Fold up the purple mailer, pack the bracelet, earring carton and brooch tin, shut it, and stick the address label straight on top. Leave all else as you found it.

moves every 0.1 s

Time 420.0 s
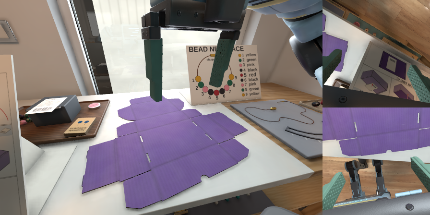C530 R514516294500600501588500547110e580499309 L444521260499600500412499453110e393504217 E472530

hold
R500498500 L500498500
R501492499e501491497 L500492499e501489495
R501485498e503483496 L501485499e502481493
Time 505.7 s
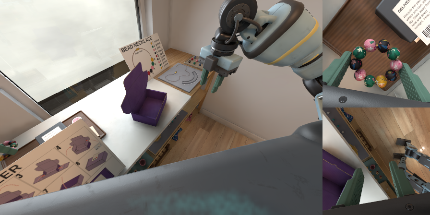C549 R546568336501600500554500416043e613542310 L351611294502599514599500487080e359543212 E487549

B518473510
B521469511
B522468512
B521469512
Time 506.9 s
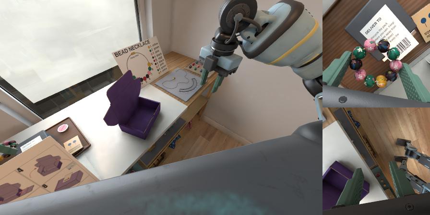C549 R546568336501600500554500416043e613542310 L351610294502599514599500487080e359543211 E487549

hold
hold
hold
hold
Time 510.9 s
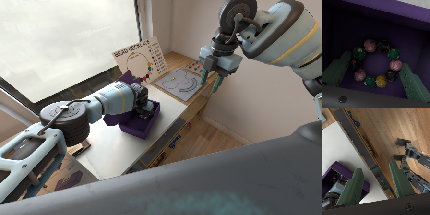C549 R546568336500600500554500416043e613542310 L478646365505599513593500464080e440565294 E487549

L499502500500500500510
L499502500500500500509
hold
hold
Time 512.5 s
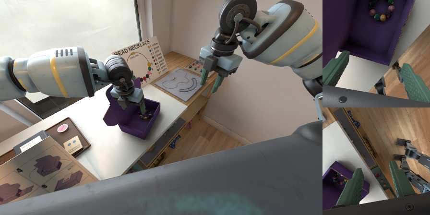C549 R546568336500600500554500416043e613542310 L470599334504599512596499473086e407532288 E487549

L473470447498493500497e459477472
L461476456496491500500e457484468
L449481469496488499500e456490463
L439490486496486499500
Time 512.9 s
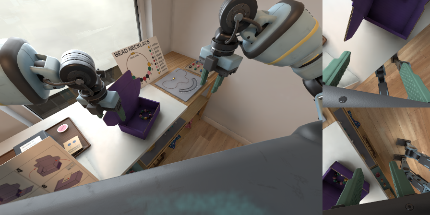C549 R546568336500600500554500416043e613542310 L453589317504599509599498488083e388524274 E487549

L434498499495485499500
L433504506495484500500
L434506508495484500500
L434509506495483500500e480508474
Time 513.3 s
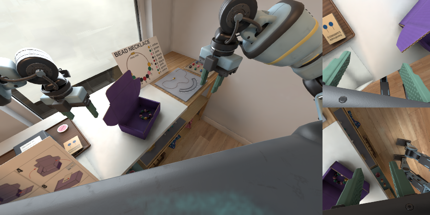C549 R546568336500600500554500416043e613542310 L424591320503600503599496512083e375528260 E487549

L435516502495481500500e483509476
L441525496495478500500e485513478
L446535490495475500500e487516480
L453543485494474500500
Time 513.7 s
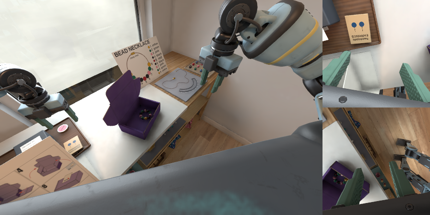C549 R546568336500600500554500416043e613542310 L399603317505600497590497544083e368533250 E487549

L460547483495475500500
L471550485496481500500
L481550490497487500500
L491548495499493500500
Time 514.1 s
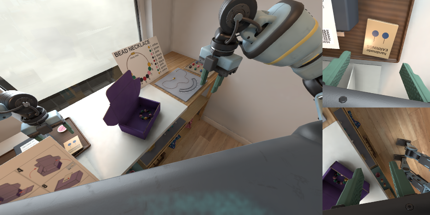C549 R546568336500600500554500416043e613542310 L388625312507599492575500566083e366542247 E487549

L498544498500498500500
L500526500e503508507
L500509500
hold
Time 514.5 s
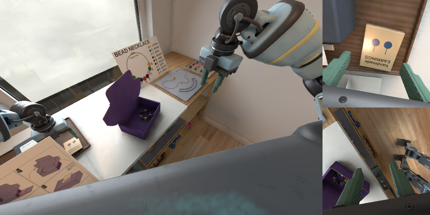C549 R546568336501600500554500416043e613542310 L387634312507599492575500566083e367546249 E487549

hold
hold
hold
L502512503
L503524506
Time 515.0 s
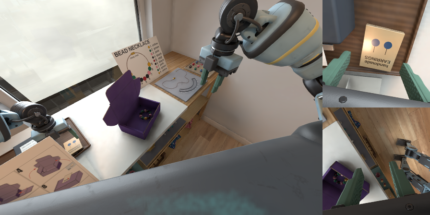C549 R546568336500600500554500416043e613542310 L388635312507599492575500566083e367547250 E487549

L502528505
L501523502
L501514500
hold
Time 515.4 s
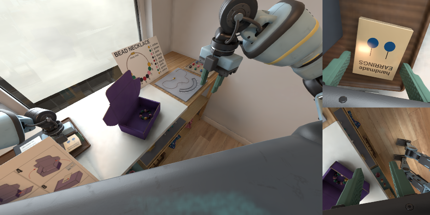C549 R546568336501600500554500416043e613542310 L388645313507599492575500566083e369552253 E487549

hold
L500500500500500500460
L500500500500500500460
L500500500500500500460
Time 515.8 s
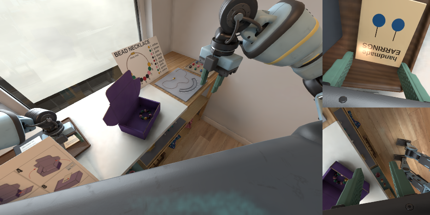C549 R546568336500600500554500416043e613542310 L388645313507599492575500566069e369552253 E487549

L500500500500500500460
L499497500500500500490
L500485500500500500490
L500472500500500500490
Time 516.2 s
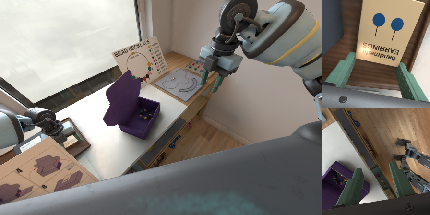C549 R546568336501600500554500416043e613542310 L388643313507599492575500566066e369551252 E487549

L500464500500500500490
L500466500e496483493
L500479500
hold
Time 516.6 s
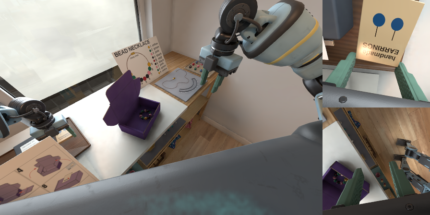C549 R546568336500600500554500416043e612542310 L388630314507599492575500566065e367545249 E487549

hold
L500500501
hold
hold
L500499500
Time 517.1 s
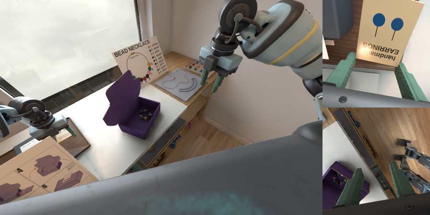C549 R546568336500600500554500416043e613542310 L388630314507599492575500566065e367545250 E487549

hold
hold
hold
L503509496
